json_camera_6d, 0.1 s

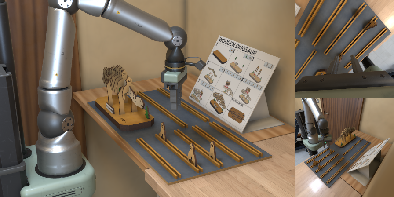R 94 19 1635, 3 94 35, -34 34 -88, 34. Base. Camera 750, -3 -94 -34
{"arm": {"position": [0.094, 0.019, 1.635], "rotation": [0.941, 0.088, -0.327, -0.337, 0.335, -0.880], "gripper": 0.034}, "base": [0.000, 0.000, 0.000]}

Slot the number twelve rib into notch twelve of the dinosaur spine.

{"arm": {"position": [0.113, 0.054, 1.595], "rotation": [0.887, 0.130, -0.444, -0.461, 0.319, -0.828], "gripper": 0.034}, "base": [0.000, 0.000, 0.000]}
